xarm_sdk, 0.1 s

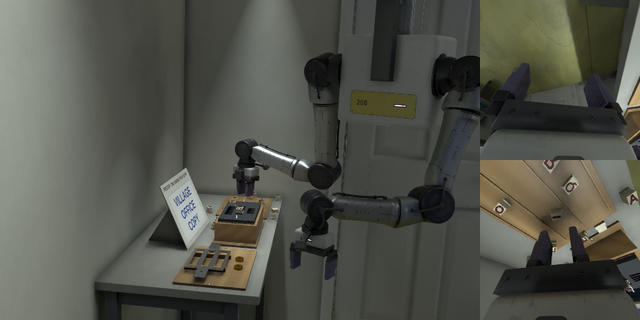R 0 -574 77, 0 0 -100, 7 100 0, 32. L 448 -2 57, 0 0 -100, 0 -100 0, 94. Base. Camera 1644 666 612, -78 -60 -19, -62 79 3
right.set_servo_cartesian([-0.5, -573.9, 77.1, 179.9, 0.3, 175.9])
right.set_gripper_position(289)
left.set_servo_cartesian([448.4, -2.2, 57.4, 179.9, 0.0, 0.0])
left.set_gripper_position(850)
base.move(0.0, 0.0, 0.0)

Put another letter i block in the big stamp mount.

right.set_servo_cartesian([-3.5, -575.8, 61.1, 180.1, 0.1, 175.6])
left.set_servo_cartesian([448.8, -1.8, 57.5, 180.0, 0.0, 0.0])
